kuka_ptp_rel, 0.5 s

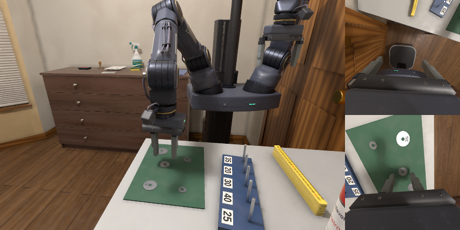R joints 19 51 4 66 -26 59 15, 579 -371 845, 0 0 -100, -31 -95 0, 44. L joints -49 22 -14 97 -11 73 40, 376 27 1072, 0 0 -100, 0 -100 0, 110. Torso joints 509. Camera 1047 -363 1149, -93 3 -37, 3 100 0

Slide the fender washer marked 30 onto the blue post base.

R: PTP_REL {A1 1.37, A2 2.79, A3 0.74, A4 -0.21, A5 -1.52, A6 -2.50, A7 0.68}
